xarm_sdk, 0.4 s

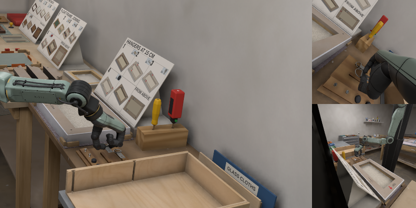R 424 -341 39, 2 -1 -100, 95 -31 2, 2, tips 22 40 129, 24 70 131, 8 52 83, -14 50 73. Camera -582 -1372 783, 72 60 -36, 67 -73 12
arm.set_servo_cartesian([423.9, -341.3, 39.2, 178.8, 0.2, 72.1])
arm.set_gripper_position(17)
arm.move_thumb(22.5, 40.0, 128.5)
arm.move_index(24.1, 70.3, 131.1)
arm.move_middle(8.1, 52.5, 82.7)
arm.move_ring(-13.7, 49.7, 73.4)

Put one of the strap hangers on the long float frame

arm.set_servo_cartesian([429.5, -334.8, 41.6, 177.9, 0.1, 72.1])
arm.set_gripper_position(0)
arm.move_thumb(22.2, 42.5, 128.0)
arm.move_index(24.3, 68.3, 130.3)
arm.move_middle(8.0, 52.5, 82.6)
arm.move_ring(-13.7, 49.7, 73.3)
